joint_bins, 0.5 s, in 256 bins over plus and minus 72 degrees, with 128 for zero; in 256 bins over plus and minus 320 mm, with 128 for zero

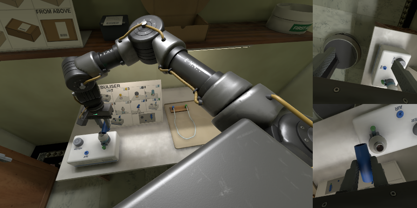R joints 99 -3 -110 85 -68 17 27, 493 19 242, -9 5 -99, 48 88 0, 23. L joints 123 53 -123 128 -74 12 -134, 418 355 322, 0 0 -100, 91 -43 0, 110. Torso joints 858. Base. Head -31 50. Camera 116 -39 749, 55 -33 -77, -51 -86 0

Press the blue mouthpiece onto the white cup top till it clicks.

127 118 125 113 129 133 119 34 128 128 128 128 128 128 128 255 128 128 128 128 128 128
